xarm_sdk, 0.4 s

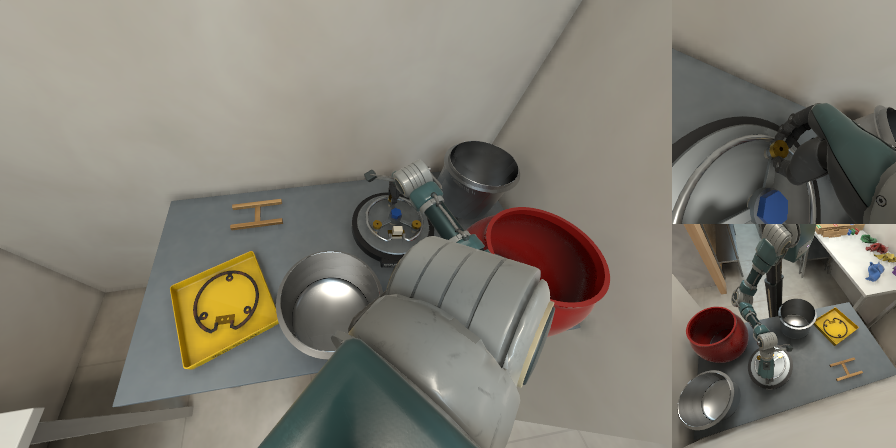R 312 -576 101, 0 0 -100, 53 -85 -1, 18, tips 12 32 123, 24 65 125, 6 65 125, -10 41 57, -21 41 51. Base. Head -48 56. Camera 98 -58 733, 37 -41 -83, -74 -67 0
arm.set_servo_cartesian([311.9, -576.4, 101.0, -179.6, 0.1, 31.9])
arm.set_gripper_position(161)
arm.move_thumb(12.4, 32.0, 123.5)
arm.move_index(24.2, 65.5, 125.2)
arm.move_middle(5.6, 64.9, 124.6)
arm.move_ring(-9.6, 41.3, 56.8)
arm.move_little(-21.4, 41.0, 51.4)
base.move(0.0, 0.0, 0.0)
head.move(-48.0, 55.9)

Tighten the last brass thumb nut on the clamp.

arm.set_servo_cartesian([313.7, -576.7, 101.8, -179.8, 0.1, -23.7])
arm.set_gripper_position(19)
arm.move_thumb(19.2, 54.1, 115.3)
arm.move_index(21.9, 53.1, 121.0)
arm.move_middle(5.4, 54.0, 120.5)
arm.move_ring(-10.6, 42.2, 56.0)
arm.move_little(-21.1, 41.0, 51.3)
base.move(0.0, -0.1, 0.0)
